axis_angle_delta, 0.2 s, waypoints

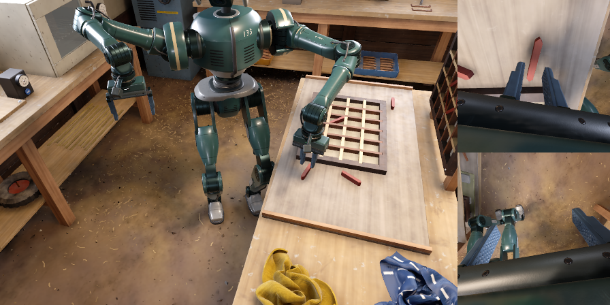R 370 -388 1071, 0 0 -100, 0 -100 0, 110. L 538 173 867, 0 0 -100, -70 -71 0, 28. Base. Camera 1356 -236 1715, -74 12 -67, 20 98 -5

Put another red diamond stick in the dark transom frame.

left position: 0.0 0.0 -0.6
base: 0.0 0.0 0.0
